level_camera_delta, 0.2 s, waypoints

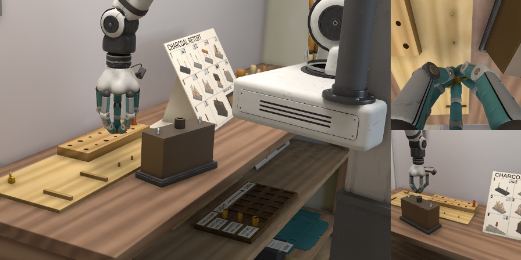R -164 460 1513, 0 100 0, 12 0 -99, 13, tips 0 -9 145, 11 -3 147, 10 13 146, -10 14 146, -11 -4 148. Base. Camera 580, 2 29 96, 100 -6 0

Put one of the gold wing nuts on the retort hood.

R542479531501489499487t500510494i482504489m487486489r511486490l520509486 B500500500
